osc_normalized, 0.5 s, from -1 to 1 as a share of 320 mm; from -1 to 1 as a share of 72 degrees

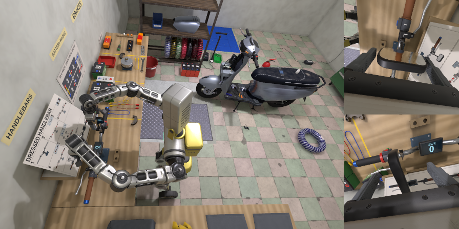R 553 -125 337, 0 0 -100, 0 100 0, 110. L 554 120 337, 0 0 -100, 100 0 0, 110. Base. Camera 192 470 1353, -12 -54 -83, -99 3 12

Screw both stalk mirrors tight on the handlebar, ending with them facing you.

[0.000, 0.000, -0.001, 0.000, 0.000, 0.004, 0.41, 0.002, 0.000, -0.001, 0.000, 0.000, 0.003, -0.63, 0.000, 0.000, 0.000]
